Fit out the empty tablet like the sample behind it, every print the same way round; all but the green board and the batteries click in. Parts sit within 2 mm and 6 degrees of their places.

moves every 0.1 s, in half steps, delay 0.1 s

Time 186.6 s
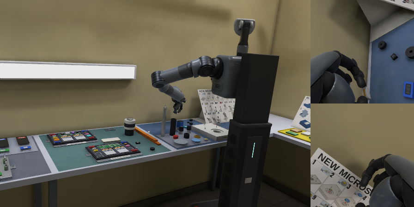C512 R634569797500600500446500584016t517524608i526569609m506544575r487540567e700576729 L551628758484598512459505409006t517471608i525441609m506455564r486458557e509552653

L443472445497462501500
L443476442497462501500
L441480441497462501500
L442482439497462501500
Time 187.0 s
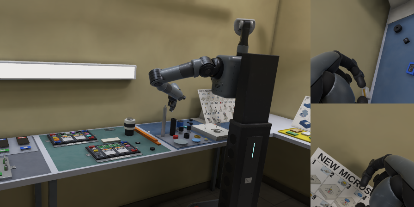C512 R634569797500600500446500584016t517524608i526569609m506544575r487540567e700576729 L538622745482598506486503401006t517471608i525441609m506455564r486458557e506546639

L443484438498462499500e494458452
L444486436498462499500e495450454
L441488432497462501500e498446453
L443490429497462501500e500438457
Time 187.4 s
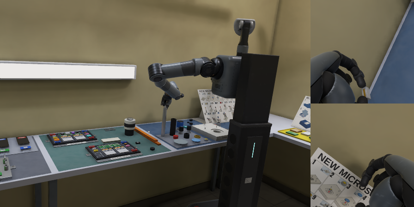C512 R634569797500600500446500584016t517524608i526569609m506544575r487540567e700576729 L526618731481598499515502401006t517471608i525441609m506455564r486458557e505536628

L443492424498462499500
L443492420498462499500
L445492416498462499500
L447494413498460499500
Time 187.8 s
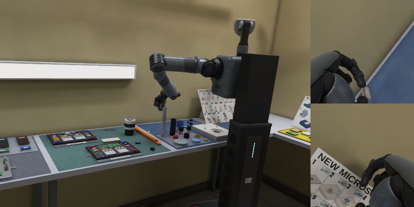C512 R634569797500600500446500584016t517524608i526569609m506544575r487540567e700576729 L513616714483598493542501409006t517471608i525441609m506455564r486458557e507519621

L447496413500460500500
L446496410500462500500
L448498406499462497500
L449500405499462497500
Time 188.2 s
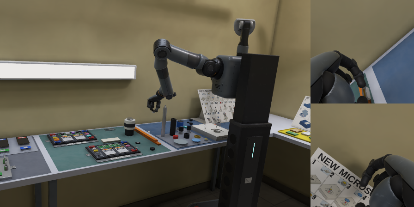C512 R634569797500600500446500584016t517524608i526569609m506544575r487540567e700576729 L502615694486598489567501425006t517471608i525441609m506455564r486458557e512499621

L449502405500462500500
L449504405500460500500
L451504406501460498500
L452506408501462498500
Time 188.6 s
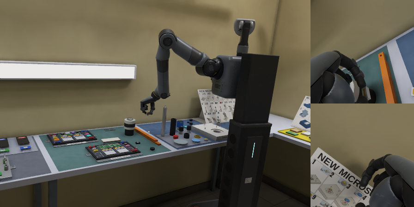C512 R635569797500600500446500584016t517524608i526569609m506544575r487540567e700576729 L492616673491599486585500448006t517471608i525441609m506455564r486458557e517490622

L451508410502462501500
L451510413502462501500
L452510415500462500500
L455512419500462500500
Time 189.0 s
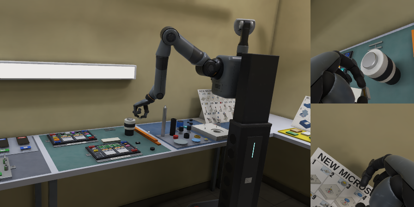C512 R635569797500600500446500584016t517524608i526569609m506544575r487540567e700576729 L481618653496599485597500475006t517471608i525441609m506455564r486458557e519488622

L456514422502462501500
L455516424502462501500
L454518425502462501500
L455520428502462501500
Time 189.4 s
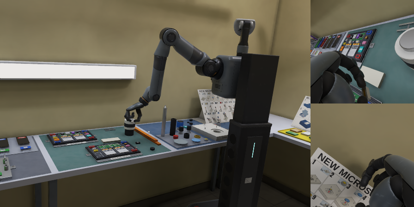C512 R635569797500600500446500584016t517524608i526569609m506544575r487540567e700576729 L472621636500599486600501503006t517471608i525441609m506455564r486458557e517491620

L455520431502462501500
L454522433502462501500
L454526433501462503500
L454530433501464503500
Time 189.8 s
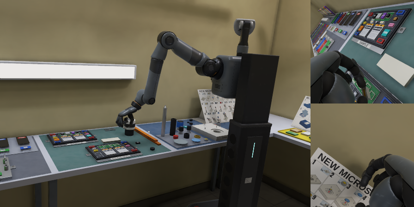C512 R635569797500600500446500584016t517524608i526569609m506544575r487540567e700576729 L462626621503599488595501532006t517471608i525441609m506455564r486458557e514497619

L454534433501464503500
L454536433501462503500
L455540435499464502500
L460542440499470502500
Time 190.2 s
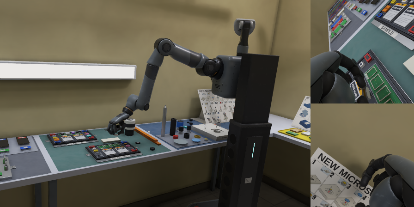C512 R634569797500600500446500584016t517524608i526569609m506544575r487540567e700576729 L452633606505599491582502557006t517471608i525441609m506455564r486458557e511508617

L470536454499478502500
L479526468499486502500
L490514485
L497504496500498500500
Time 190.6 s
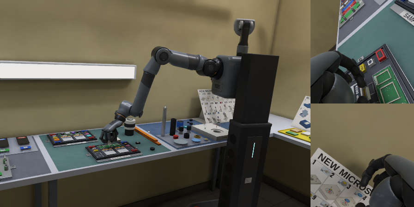C512 R634569797500600500446500584016t517524608i526569609m506544575r487540567e700576729 L446641597505599491573502568006t517471608i525441609m506455564r486458557e509516615

L500498500
hold
L498502499
L489518492499502502500
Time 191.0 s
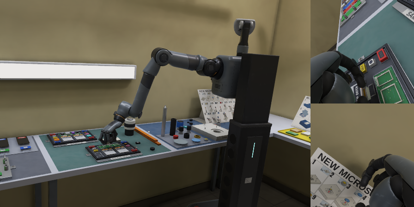C512 R635569797500600500446500584016t517524608i526569609m506544575r487540567e700576729 L446641597506599491573502569006t517471608i525441609m506455564r486458557e509517615

L482532483499504502500
L485528485
L493514492
L499506497
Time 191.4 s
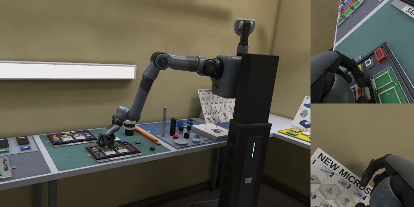C512 R634569797500600500446500584016t517524608i526569609m506544575r487540567e700576729 L443646594505599491574502567006t517471608i525441609m506455564r486458557e509523614

L501504498
hold
L500502500
hold
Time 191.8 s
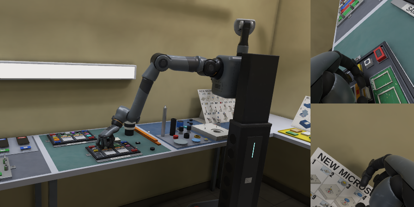C512 R635569797500600500446500584016t517524608i526569609m506544575r487540567e700576729 L443647594505599491574503567006t516471608i525441609m506455564r486458557e509524614

hold
Lt501496499i500504499
Lt500501500i500501500
Li500499500
Lt500502500i500498500
Lt500503500i500497500
Lt500503500i500496500
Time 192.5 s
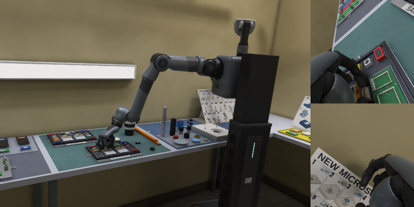C512 R634569797500600500446500584016t517524608i526569609m506544575r487540567e700576729 L443647594505599491574503567008t516472608i525439609m506455564r486458557e509524614

Lt500504500i500494500m500500502r500501501
hold
Lr500500501
hold
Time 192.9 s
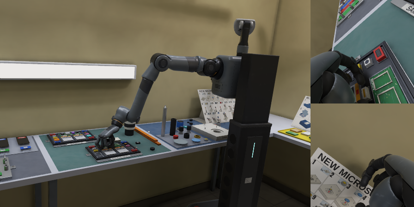C512 R635569797500600500446500584016t517524608i526569609m506544575r487540567e700576729 L443647594505599491574503567015t516476607i526434609m506455566r487458558e509524614

L501492503500502500500
L502478508500504500500
L505464521499512502500t501499500m500501503r500501503
L510454537499520502500t501498500m500501505r500501505
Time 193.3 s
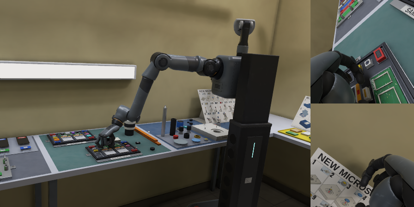C512 R634569797500600500446500584016t517524608i526569609m506544575r487540567e700576729 L443644595504599491576503565016t516476607i526433609m506455566r487458558e509519615

L515450553500528500500t501503500i501495500m500500505r500501505
L520452565500534500500m500500505r500501505
L524458570500538500500m500500504
L526462571501538498500
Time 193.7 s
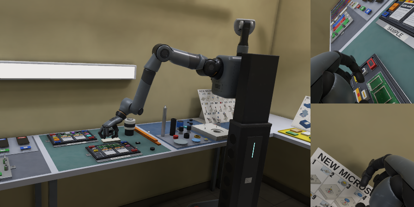C512 R635569797500600500446500584016t517524608i526569609m506544575r487540567e700576729 L447633607501599489588504547020t517478607i526429609m506456573r487460565e511507617

L527466573501538498500r500500501
L527468573501538498500m500500501
L529468572500538500500
L531470573500538500500
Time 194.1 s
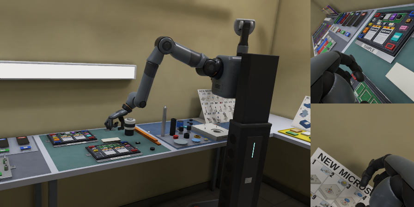C512 R634569797500600500446500584016t517524608i526569609m506544575r487540567e700576729 L452626623499599489598503520020t517479607i526428609m506456575r487460566e514498619

L532474576501536498500
L534474577503536499500
L536476576503538499500
L538478577500538500500
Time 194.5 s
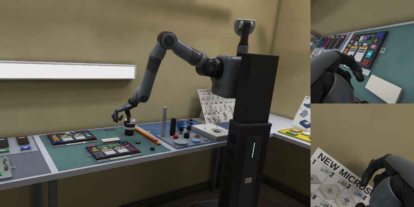C512 R634569797500600500446500584016t517524608i526569609m506544575r487540567e700576729 L459620640496599490600504492020t517479607i526428609m506456575r487460566e517492620

L541480576500538500500
L544482578501538498500
L547484582501538498500
L551486582501538498500
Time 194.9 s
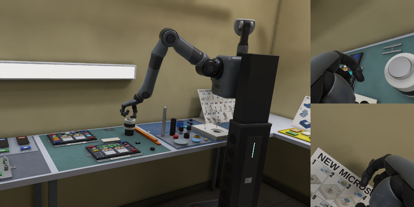C512 R634569797500600500446500584016t517524608i526569609m506544575r487540567e700576729 L468616657494599492593503464020t517479607i526428609m506456575r487460566e518489621

L555486584503536499500
L559490584501536498500
L564494584501538498500
L568496582501538498500
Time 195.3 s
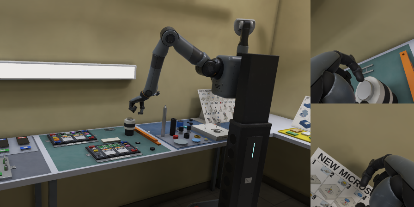C512 R635569797500600500446500584016t517524608i526569609m506544575r487540567e700576729 L480613675492600494580503439020t517479607i526428609m506456575r487460566e518490621

L570498581501538498500
L574500578501538498500
L578502576501538498500
L579504572501536498500
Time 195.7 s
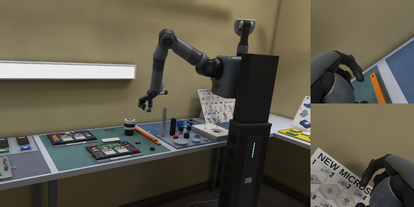C512 R634569797500600500446500584016t517524608i526569609m506544575r487540567e700576729 L496613693492600497559502419020t517479607i526428609m506456575r487460566e514495622

L581506568501536498500
L583508565501538498500
L582510558501538498500
L581510552501538498500
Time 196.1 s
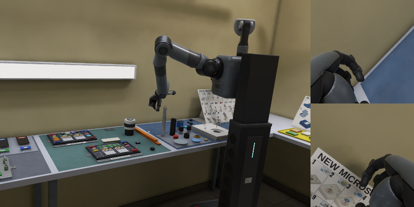C512 R635569797500600500446500584016t517524608i526569609m506544575r487540567e700576729 L514615708493600499534502406020t517479607i526428609m506456575r487460566e509509620

L583508549501538498500
L581510543499538497500
L581512539499538497500
L580512536499538497500
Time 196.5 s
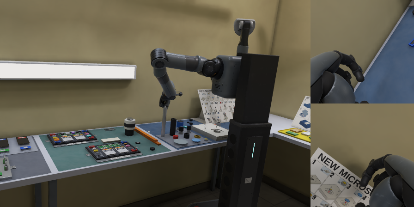C512 R634569797500600500446500584016t517524608i526569609m506544575r487540567e700576729 L531617718495600501507501400020t517479607i526428609m506456575r487460566e506525622

L580514534499538497500
L579516531499538497500
L579518531499538497500
L579520531499538497500
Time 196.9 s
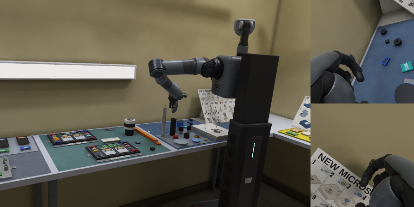C512 R634569797500600500446500584016t517524608i526569609m506544575r487540567e700576729 L549620726497600501478501402020t517479607i526428609m506456575r487460566e505538630

L580526529499538497500
L580532529498538499500
L582538533498538499500
L583546535499536497500
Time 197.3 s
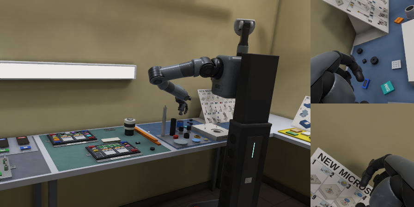C512 R634569797500600500446500584016t517524608i526569609m506544575r487540567e700576729 L566627733499600501451500413020t517479607i526428609m506456575r487460566e507549644

L577554534499532497500
L564556532498528499500
L546544525500518500500
L521520511
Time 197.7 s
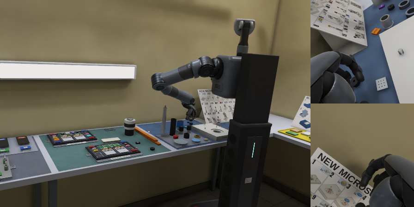C512 R635569798500600500446500584016t517524608i526569609m506544575r487540567e700576729 L582638740500600500433499426020t517479607i526428609m506456575r487460566e513558659

L504504500501502498500
hold
L498498499500500500500
hold
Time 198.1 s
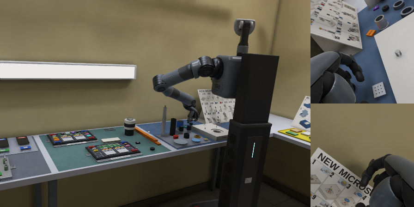C512 R634569797500600500446500584016t517524608i526569609m506544575r487540567e700576729 L583640741500600500431500427020t517479607i526428609m506456575r487460566e513559659

hold
L508514506500504500500
L517524511500506500500
L516518508
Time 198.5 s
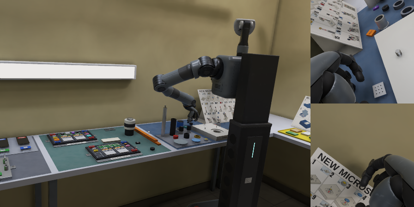C512 R634569797500600500446500584016t517524608i526569609m506544575r487540567e700576729 L584642742500600500430500429020t517479607i526428609m506456575r487460566e514560662

hold
hold
hold
hold
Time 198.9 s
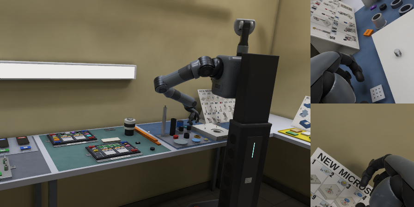C512 R635569797500600500446500584016t517524608i526569609m506544575r487540567e700576729 L586643742500600500429500429020t517479607i526428609m506456575r487460566e515561662

hold
L508514493500502500500
L516528483
L512532486
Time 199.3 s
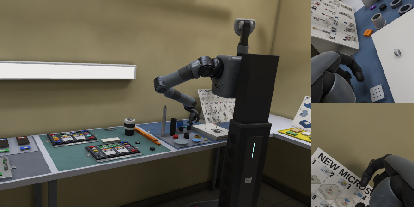C512 R635569798500600500446500584016t517524608i526569609m506544575r487540567e700576729 L587645741500600500429500430020t517479607i526428609m506456575r487460566e516563662

L505526496
L500518500
L500512500
hold
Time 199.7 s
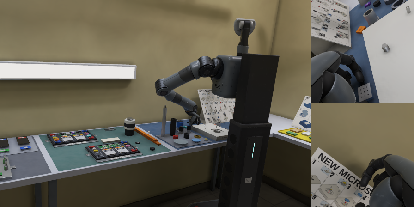C512 R634569797500600500446500584016t517524608i526569609m506544575r487540567e700576729 L588650740500600500429500430020t517479607i526428609m506456575r487460566e518566661

hold
Lt500497500i500503499
Lt500495500i500505499
Li500505500
